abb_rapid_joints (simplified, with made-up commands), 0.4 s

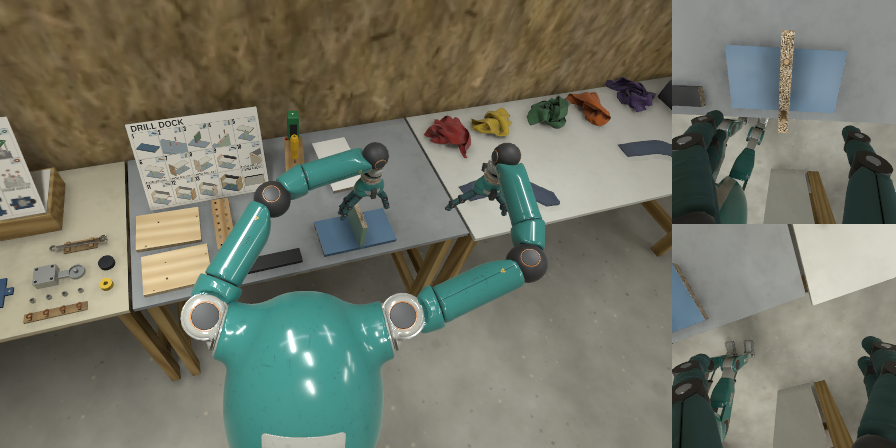R joints 137 103 -98 80 -74 101 -84, 477 -523 206, 0 2 -100, -1 -100 -2, 126, tips 0 -88 138, 12 87 138, -12 87 139. L joints 141 9 -80 49 -70 96 -5, 488 -177 182, 0 0 -100, 26 -97 -1, 126, tips 0 75 146, 12 -73 146, -12 -74 147. Torso joints 369. Base. Camera -329 3 1235, 58 -7 -81, -3 -100 7
T_ROB_R: MoveAbsJ [137.2,102.7,-98.0,79.9,-74.0,101.4,-83.6], v10, fine, tool0;
T_ROB_R: g_MoveTo 126.1;
T_ROB_R: Set_thumb [0.0,-87.9,137.6];
T_ROB_R: Set_index [11.5,87.0,138.3];
T_ROB_R: Set_middle [-11.5,87.0,138.7];
T_ROB_L: MoveAbsJ [140.5,9.4,-79.8,48.8,-70.4,96.1,-4.6], v10, fine, tool0;
T_ROB_L: g_MoveTo 126.1;
T_ROB_L: Set_thumb [0.0,74.6,146.0];
T_ROB_L: Set_index [11.5,-73.5,146.4];
T_ROB_L: Set_middle [-11.5,-73.6,146.6];
Set_torso [369.0];
Set_base [0.0,0.0,0.0];

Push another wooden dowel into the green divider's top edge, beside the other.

T_ROB_R: Set_thumb [0.0,-88.4,136.9];
T_ROB_R: Set_index [11.5,86.7,138.5];
T_ROB_R: Set_middle [-11.5,86.7,139.1];
T_ROB_L: MoveAbsJ [137.5,9.9,-81.0,52.5,-72.0,92.9,-3.3], v100, fine, tool0;
T_ROB_L: g_MoveTo 100.3;
T_ROB_L: Set_thumb [0.0,59.5,145.4];
T_ROB_L: Set_index [11.5,-54.2,146.0];
T_ROB_L: Set_middle [-11.5,-55.9,146.2];
Set_base [0.1,-0.1,0.0];
